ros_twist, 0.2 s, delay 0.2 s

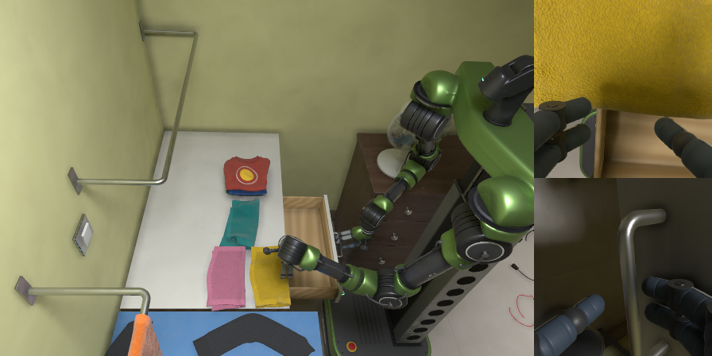R 244 -148 696, 63 0 -77, 77 -1 63, 30, tips 0 -23 145, 12 23 146, -12 24 146. L 513 48 858, 0 0 -100, 0 -100 0, 50, tips 0 34 145, 12 -33 147, -12 -33 146. Base. Camera 649 732 2075, -5 -68 -73, -100 2 5

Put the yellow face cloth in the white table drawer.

right_twist: {linear: {x: -0.012, y: -0.046, z: 0.072}, angular: {x: 0.00, y: 0.00, z: 0.00}}
right_gripper: {position: 0.032}
right_thumb: {thumb_x: 0.000, thumb_y: 0.000, thumb_z: 0.000}
right_index: {index_x: 0.000, index_y: 0.000, index_z: 0.000}
right_middle: {middle_x: 0.000, middle_y: 0.000, middle_z: 0.000}
left_twist: {linear: {x: 0.000, y: 0.000, z: 0.000}, angular: {x: 0.00, y: 0.00, z: 0.00}}
left_gripper: {position: 0.050}
left_thumb: {thumb_x: 0.000, thumb_y: 0.000, thumb_z: 0.000}
left_index: {index_x: 0.000, index_y: 0.000, index_z: 0.000}
left_middle: {middle_x: 0.000, middle_y: 0.000, middle_z: 0.000}
cmd_vel: {linear: {x: 0.000, y: 0.000}, angular: {z: 0.00}}
